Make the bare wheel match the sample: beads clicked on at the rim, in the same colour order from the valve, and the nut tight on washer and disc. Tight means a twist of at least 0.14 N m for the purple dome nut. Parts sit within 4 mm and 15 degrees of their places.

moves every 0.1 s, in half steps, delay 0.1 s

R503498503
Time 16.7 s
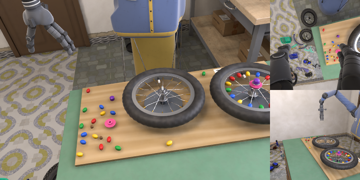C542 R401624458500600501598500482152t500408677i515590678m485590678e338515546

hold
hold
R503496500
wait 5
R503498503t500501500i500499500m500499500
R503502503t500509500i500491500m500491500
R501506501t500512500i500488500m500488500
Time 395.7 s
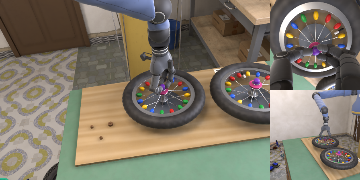C542 R511670436500600500561500579011t500482658i515515660m485515660e413538434

R500496506500602500500e488526508
R500496506500602500500
R501496507500604500500
R501496507500604500500e491526508
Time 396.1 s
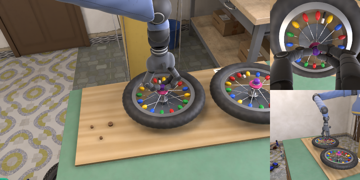C542 R511670437500600500598500518011t500483658i515516660m485516660e411543436

R503498506500602500500
R503498506500602500500
R503496506500602500500e494524508
R504496504500602500500
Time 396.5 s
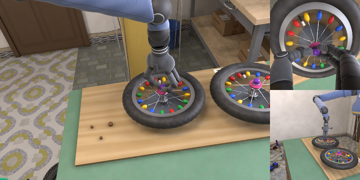C542 R511670437500600500584500447011t500483658i515516660m485516660e409549438

R504496504500602500500
R503496503500588500500e494518505
R503496503500550500500
hold
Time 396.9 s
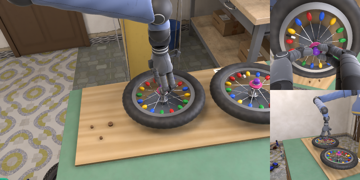C542 R511670438500600500534500406011t500483658i515516660m485516660e408553439

Rt500503498
Rt500502499i500497499m500498499
hold
Ri500497498
R500496503
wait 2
R500496503500498500500t500502499i500498499e499490499
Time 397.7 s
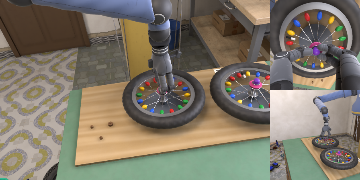C542 R511670438500600500532500405011t500483658i515516660m485516660e408553439

R500496503500490500500t500501500i500499500m500499500e505474493
R500496503500464500500t500499500i500501500m500501500e506462489
R500496503499436501500t500497500i500503500m500503500
R501496501499418501500t500496500i500504500m500504500e506474492
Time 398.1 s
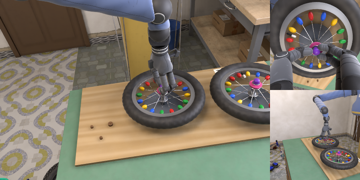C542 R511670438500600500548500412013t500482658i515518661m485517660e410548437

R500496500500406500500t500496500m500504500
R500496500500400500500i500502500m500504500e503476494
R500498500500400500500t500498500m500502500
R503496500500400500500i500501499e507474493
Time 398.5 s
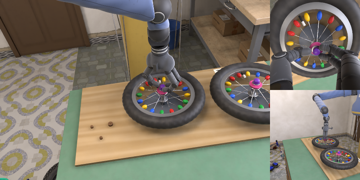C542 R510670437500600500593500463021t500478658i515521661m485522661e411543436

R501498501500398500500
R503496500500398500500
R501498501499402501500e510474493
R501496499499408501500e504484496
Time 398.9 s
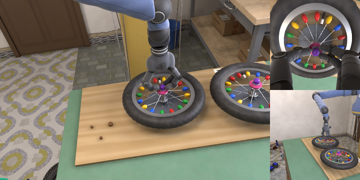C542 R511670437500600500594500534022t500477658i515522660m485522661e413538434

R503496500500408500500
R501498501500404500500
R503496500500400500500
R504498502499400501500e516476494
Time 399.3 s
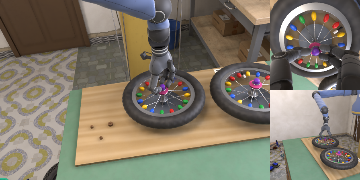C542 R511670436500600500550500586022t500477658i515522660m485522661e414534433

R506496503499400501500
R506496503500398500500e516472494
R504498502500398500500
R503498503500398500500e519468494
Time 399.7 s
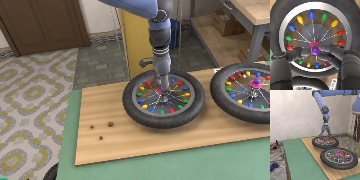C542 R512670436500600500479500598022t500477658i515522660m485522661e418529432

R504496504500400500500
R504496504500400500500
R501498504500398500500
R501498504500398500500e521468494
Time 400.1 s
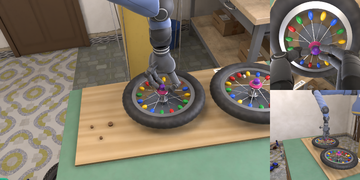C542 R512670437500600500419500558022t500477658i515522660m485522661e423522431

R501496504500400500500
R504496504499400499500e528464496
R501496504499398499500
R501496504500398500500
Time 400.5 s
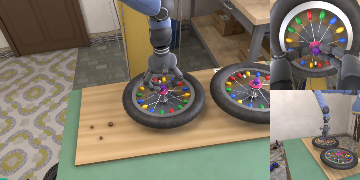C542 R512670437500600500401500488022t500477658i515522660m485522661e428515430

R500498506499398501500
R501498504500398500500t500502500i500499500m500498499
R498498504500400500500t500501500e527466500
R500496503500400500500m500499500
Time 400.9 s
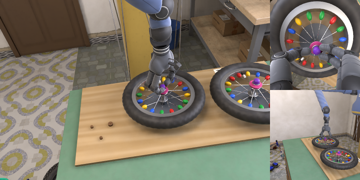C542 R512670438500600501435500424021t500478658i515522660m485521660e434508429

R500496503500420500500t500504500i500495500m500495500
R500496503500460500500
Rt500504500i500495500m500495500
R501498504500500500500t500503500i500501500m500501500
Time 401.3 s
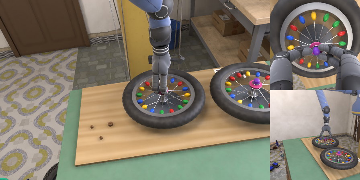C542 R511670437500600500475500403014t500481658i515518660m485518660e439502430

Rt500503500i500501500m500501500
Rt500499499i500498499m500498499
Rt500500498i500495498m500495498
Rt500502498i500494498m500494498
R501498501500522500500
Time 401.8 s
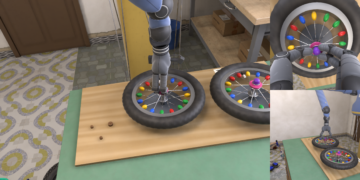C542 R512670438500600500475500403013t500482658i515518660m485517660e439502429

R503498503500562500500
R503496503500592500500e470536500
R503498503500602500500
R503498503500602500500
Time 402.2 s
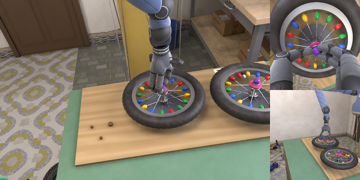C542 R512670437500600500441500419011t500483657i515517660m485516660e435506429

R503498503500602500500e472538502
R501498501500604500500
R501498501500604500500
R501498501500604500500m500498499e470538503
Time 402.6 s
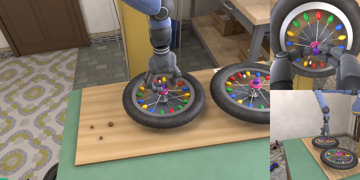C542 R512670437500600500402500480011t500483658i515517660m485515660e429513430

R500498503500604500500
R500498503500604500500
R499498501500604500500e473536506
R499498501500602500500
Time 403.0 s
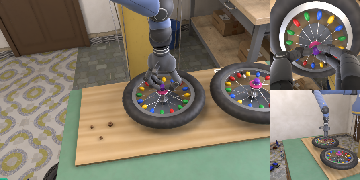C542 R512670436500600500415500552011t500482658i515516660m485515660e423521431

R499498501500602500500
R497498503500582500500e481528506
R498498504500542500500
Rt500506498
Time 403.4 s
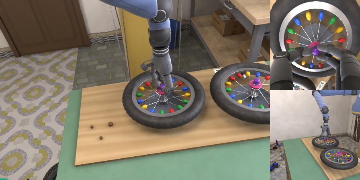C542 R512670436501600500462500593011t500481658i515516660m485514660e419527432

hold
hold
R498498504499540501500t500508496i500495498m500496499
R497498503500580500500t500511493i500492496m500493497
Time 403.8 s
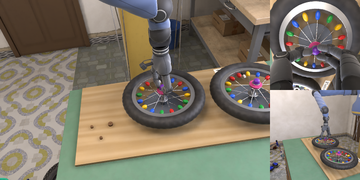C542 R512670436501600500472500596011t500482658i515516660m485514660e419527432

R497498503500600500500e480532508
R496498504500602500500t500511494
R496498504500602500500e483528508
R496498504500600500500
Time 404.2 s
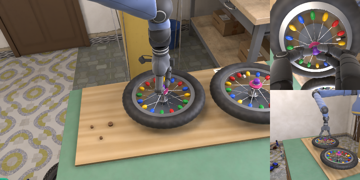C542 R511670436500600500535500594010t500482658i515516660m485514660e415533433

R497498506499600501500
R497498506499600501500e486528508
R498498504500602500500
R498498504500602500500
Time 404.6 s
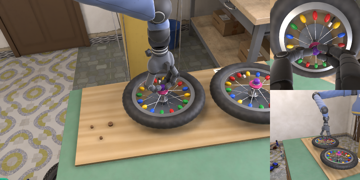C542 R511670436500600500588500547010t500483658i515515660m485516660e412538435

R500498503499594501500t500508496i500495498e493526507
R501498501499560501500t500508495i500495497m500487494
R503498500500524500500t500508496m500487494
Ri500495498m500486494
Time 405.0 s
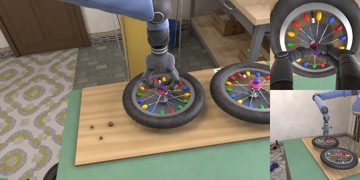C542 R510670437500600499599500488008t500485657i515513659m485518661e411543436

Ri500496498m500486493
R501498499501506501500t500509496
R501498499501540501500i500495497m500485492
R503498500500574500500t500509495e494518505
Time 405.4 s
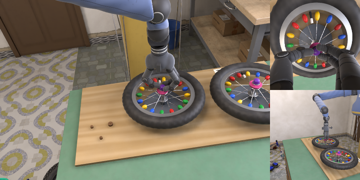C542 R510670437500600500599500484008t500485657i515512659m485518661e410543436

R501498499500594500500
R503498497500598500500
R502498496500598500500i500498499m500484492e493522507
R500498494501592499500
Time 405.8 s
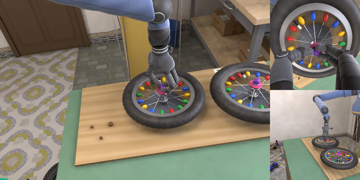C542 R511670438500600499573500431007t500485657i515509658m485519662e410548437

R497498494503560500500t500510495i500501501m500483491
hold
R496500496500506500500
hold
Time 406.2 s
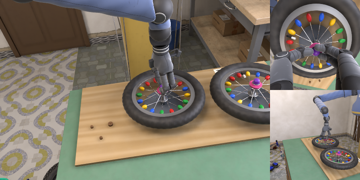C542 R512670438500600500537500407007t500484657i515508657m485519662e409551438

Ri500503502m500482490
R496500496501500501500t500508496i500502501m500486492
R496498496501498501500t500503499i500501501m500495498e500488497
R496498496501490501500t500499500i500501500m500501500e503470492
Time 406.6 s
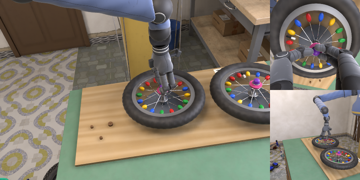C542 R512670438500600500537500407007t500484657i515508658m485519662e409551438

R493500495500464500500t500498500i500502500m500502500e506456489
R493500495500438500500t500497500i500504500m500504500e503464492
R492498497500420500500t500496500i500505501m500505500e499474496
R492498497500408500500t500494501i500512502m500505499e497480497
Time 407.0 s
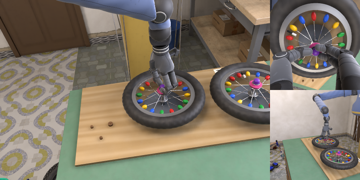C542 R512670437500600499558500418011t500481658i515509657m485520662e412544436

R493498495500400500500t500496501i500514503m500501499e502476496
R496498496500398500500t500499501i500513503m500499499e503472494
R500498497500398500500i500510502m500498499
R501498501500400500500i500501501m500498499
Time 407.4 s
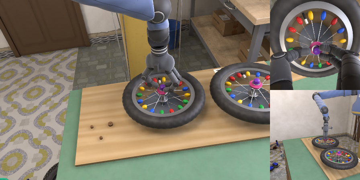C542 R510670436500600500597500474025t500476658i515523660m485524661e412538435

R501496501500400500500t500503500i500498500m500496499e509474495
R501496501499400501500t500503500i500495500m500496500
R501496499499400501500t500503500i500495500m500496500
R501498501500426500500t500503500i500495500m500495500e510482496
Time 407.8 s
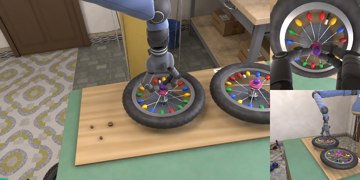C542 R510670436500600500589500545021t500479659i515524660m485520660e415533433

R501496501500466500500t500503500i500495500m500500499
R500496503500492500500t500503500i500495500
Rt500503500i500495500
Rt500503500i500495500
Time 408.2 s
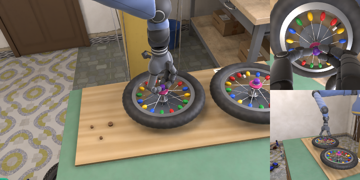C542 R510670436500600500569500572014t500482659i515518660m485519660e416530433

Rt500500499i500500499
Rt500503497i500496497m500496498
Rt500507495i500493496m500493497
Rt500508495i500492496m500491496
hold
R500496503500526500500t500508496i500493497m500491496
R500496503500564500500m500490496
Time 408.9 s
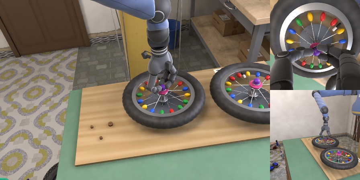C542 R510670436500600500569500572009t500485657i515514659m485519659e416530433

R500496503500590500500t500509495i500493497m500489496e487526507
R500496503500600500500m500488495
R501498501500602500500t500510495m500486494e490528507
R503498500500602500500i500496498m500485493
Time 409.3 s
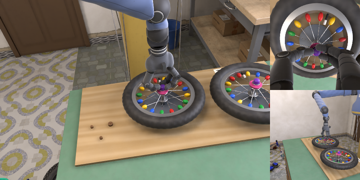C542 R510670437500600500594500533008t500486657i515511659m485521661e413535434

R503496497501602501500
R502496496501602501500i500500501m500483492e493526507
R502498496501604501500
R502500496500604500500t500510495i500504504m500483491e493524507
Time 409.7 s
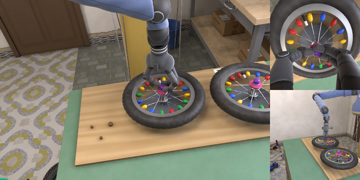C542 R510670438500600500589500454003t500487657i515504655m485521661e411541435

R501500499500602500500
R500502497500576500500t500511495i500508507m500482491
R500502497501538501500
Ri500502502m500487494
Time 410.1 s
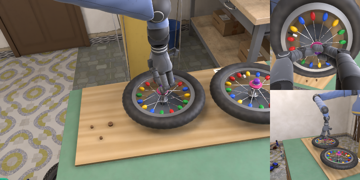C542 R510669438500600500541499409000t500488657i515501653m485518660e410545437

R500504494
hold
R500502497
R500500500i500502502m500488495
Rt500505498i500501501m500494498
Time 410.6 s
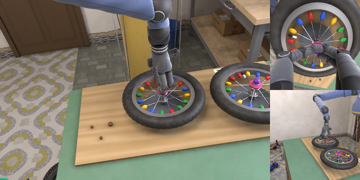C542 R511669438500600500537500407000t500488657i515500654m485518661e410546437

R500500500t500499500i500500499m500499500
Rt500498500i500502500m500501500
Rt500497500i500503500m500503500
Rt500496500i500505500m500504499
R500498500t500491501i500514502m500509499
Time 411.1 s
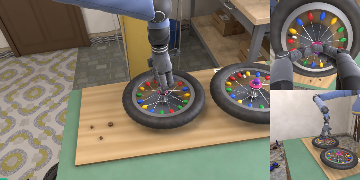C542 R511669438500600500537500407002t500486657i515500653m485520661e410546437

Rt500487502i500526505m500514499
Ri500528507
Ri500529508m500503500
Rt500498500i500532508m500496500
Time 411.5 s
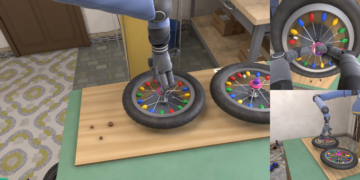C542 R511669439500600500537500407029t500473659i515516654m485533660e410546437

Ri500514504m500494500
Rt500499500i500498501m500497500
R504484504t500491501i500499502m500507503
R504464504t500489508i500509514m500517515e494478497
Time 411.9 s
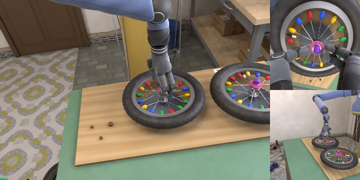C542 R510670437500600500537500407038t500472659i515536661m485528660e410546437

R501442501t500479517i500513515m500517516e495446491
R500424500500500500500i500509511e495420488
R501414499i500506505m500507505e495422491
R503412500t500496503e495426494
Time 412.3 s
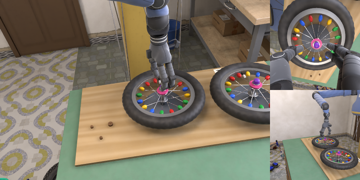C542 R510657437500600500537500407075t500450676i515547676m485547676e410535435

R501424501t500499500e503424494
R501440501
R501462501e500462497
hold
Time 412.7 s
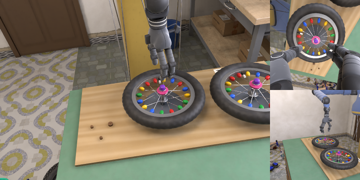C542 R510643437500600500537500407080t500448677i515550678m485551678e410520434

hold
hold
hold
hold
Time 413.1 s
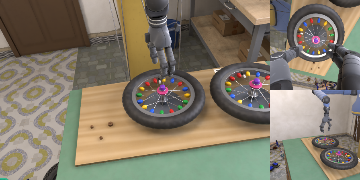C542 R510642437500600500537500407080t500448677i515550678m485551678e410518434

hold
R503498503
hold
hold
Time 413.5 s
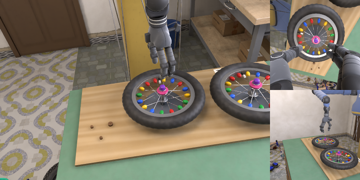C542 R510642437500600500537500407080t500448677i515550678m485551678e410518434

hold
hold
hold
hold
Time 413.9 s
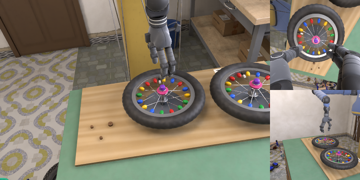C542 R510642437500600500537500407080t500448677i515550678m485551678e410518434

done
